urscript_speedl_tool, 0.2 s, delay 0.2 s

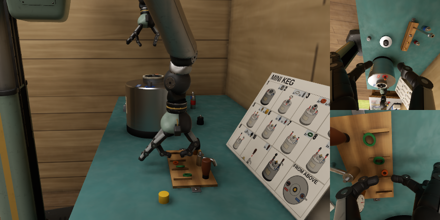R 33 357 726, 0 100 0, -100 0 -7, 25, tips 0 -22 129, 23 103 129, 0 20 131, -23 95 135. L -92 42 1408, 4 97 -23, 99 -1 13, 57, tips 0 38 145, 23 -101 131, 0 -37 146, -23 -100 132. Base. Camera 388, 0 28 96, 100 0 0

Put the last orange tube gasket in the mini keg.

speedl(in_tool([-0.001, 0.000, 0.036, 0.00, 0.00, 0.00]), a=5) # right
rq_move(204) # right
set_thumb([0.000, 0.000, 0.000]) # right
set_index([0.000, 0.000, 0.000]) # right
set_middle([0.000, 0.000, 0.000]) # right
set_ring([0.000, 0.000, 0.000]) # right
speedl(in_tool([0.000, 0.000, 0.000, 0.00, 0.00, 0.00]), a=5) # left
rq_move(138) # left
set_thumb([0.000, 0.000, 0.000]) # left
set_index([0.000, 0.000, 0.000]) # left
set_middle([0.000, 0.000, 0.000]) # left
set_ring([0.000, 0.000, 0.000]) # left
set_base([0.000, 0.000, 0.00])
